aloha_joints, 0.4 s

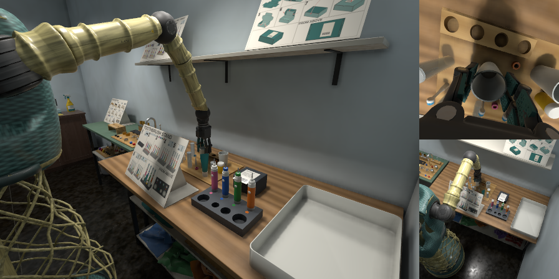R joints 111 1 6 81 -12 -30 17, 844 -180 883, 1 0 -100, -10 -99 0, 54. Torso joints 812. Base. Camera 7 -945 1335, 72 62 -32, 65 -76 -2
[1.932, 0.014, 0.102, 1.405, -0.201, -0.531, 0.298, 0.48, 0.812, 0.000, 0.000, 0.000]

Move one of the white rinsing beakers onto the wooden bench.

[1.928, 0.084, 0.102, 1.291, -0.210, -0.645, 0.227, 0.39, 0.812, 0.000, 0.000, 0.000]
